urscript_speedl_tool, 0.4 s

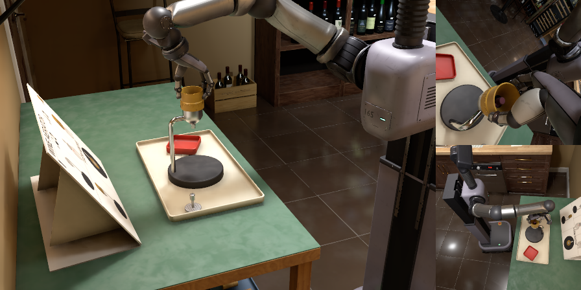R -78 431 1142, -12 99 -6, 90 13 41, 51, tips 14 9 105, 18 73 105, 3 73 105, -11 65 102. Base. Camera 666, -1 45 89, 100 3 0

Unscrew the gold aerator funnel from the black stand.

speedl(in_tool([0.001, -0.002, -0.001, 0.01, 0.01, 0.07]), a=5)
rq_move(147)
set_thumb([0.001, -0.103, 0.035])
set_index([0.001, 0.066, 0.012])
set_middle([-0.002, 0.036, 0.008])
set_ring([-0.002, 0.006, 0.001])
set_base([0.000, 0.000, 0.000])
